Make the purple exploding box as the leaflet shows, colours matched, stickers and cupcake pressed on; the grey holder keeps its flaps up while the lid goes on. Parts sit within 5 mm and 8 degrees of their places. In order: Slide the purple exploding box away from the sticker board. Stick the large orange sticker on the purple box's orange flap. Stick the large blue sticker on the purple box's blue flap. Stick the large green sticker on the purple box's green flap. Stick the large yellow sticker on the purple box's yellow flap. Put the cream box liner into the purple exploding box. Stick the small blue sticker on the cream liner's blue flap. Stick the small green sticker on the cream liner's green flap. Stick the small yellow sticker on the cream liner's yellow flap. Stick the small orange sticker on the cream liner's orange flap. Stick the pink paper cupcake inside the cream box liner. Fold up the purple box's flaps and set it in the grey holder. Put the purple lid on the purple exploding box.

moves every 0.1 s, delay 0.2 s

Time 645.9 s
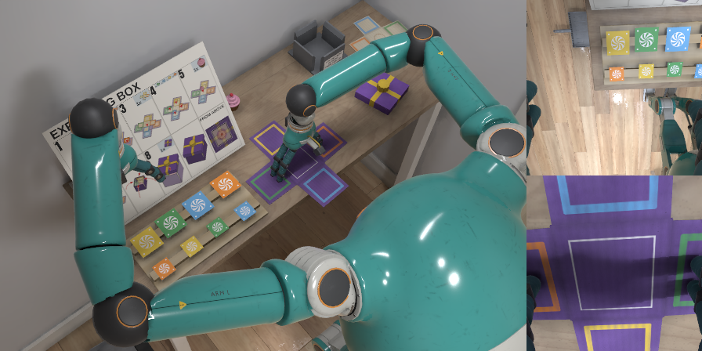C559 R520807447500600500426500433126t500425646i512574647m488574647e588737477 L433739381500600500582500557126t500575645i512426647m488426647e450703312

R501502510501501500500
R501502513
R501501514
R501501514500501499500
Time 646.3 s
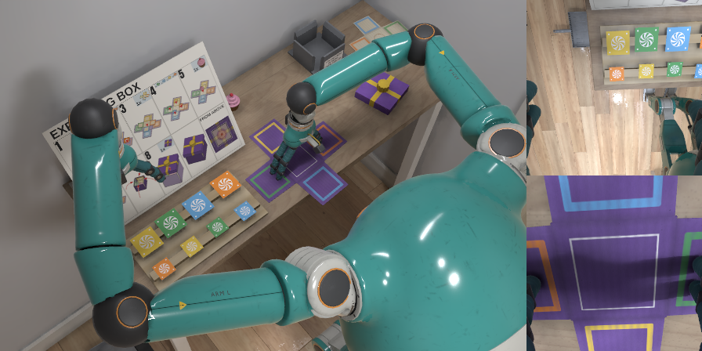C559 R520808450500600500425500434126t500425646i512575646m488575646e588736478 L433739381500600500582500557126t500575645i512426647m488426647e450703312

R501501514i500498501m500498501
R501501514500501500500
R502501513
R502501513501501500500i500498501m500498501
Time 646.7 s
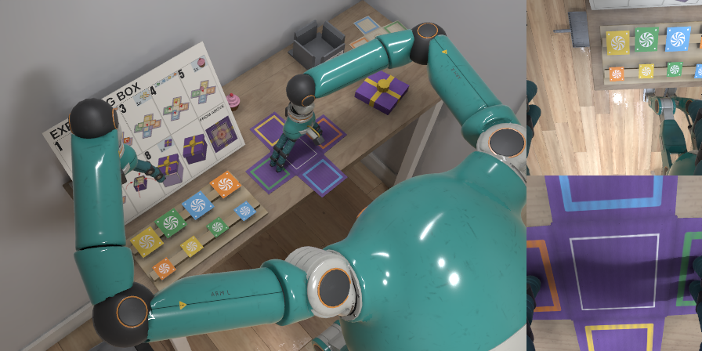C559 R520807456500600499425500434126t500425646i512575646m488575646e590736479 L433739381500600500582500557126t500575645i512426647m488426647e450703312

R501502514501502499500i500498501m500498501
R501502514
R501501512i500497501m500497501
R501501508
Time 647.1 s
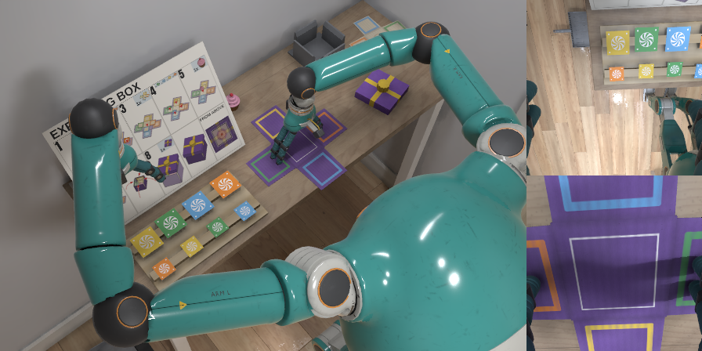C559 R520807461500600500424500435126t500425646i512575646m488575646e592736479 L433739381500600500582500557126t500575645i512426647m488426647e450703312

R501500504
R500495501m500497501
R500490501
R500482500i500500499m500500499
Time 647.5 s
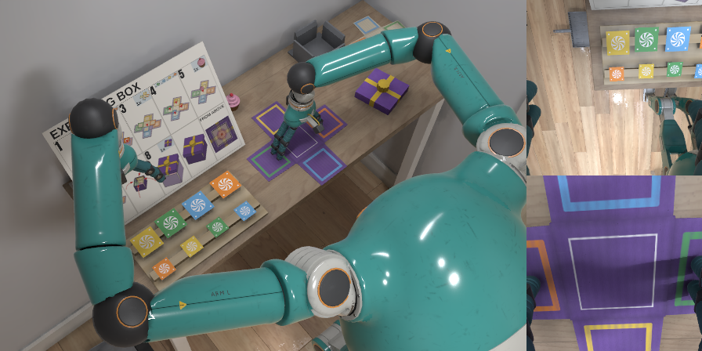C559 R521807464500600500424500436126t500425645i512574647m488574647e593736479 L433739381500600500582500557126t500575645i512426647m488426647e450703312

R500477500i500501499m500502499
R500484500
hold
Ri500501500
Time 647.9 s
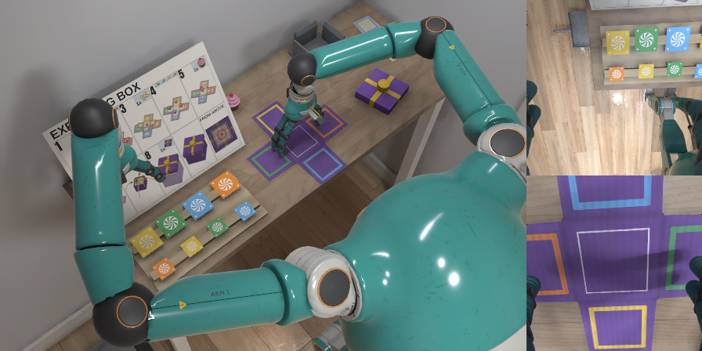C559 R521799464500600500423500436126t500425646i512573646m488573647e593733480 L433739381500600500582500557126t500575645i512426647m488426647e450703312

hold
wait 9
R511489512500501500500t500504500i500495500m500495500e513489503 L505507505499505501500t500496500i500504500m500504500
R523480524t500512500i500487500m500487500 L511513510499510502500t500488500i500512500m500512500
R531484532499502501500t500512500i500488500m500488500 L514515512499511503500t500488500i500512500m500512500
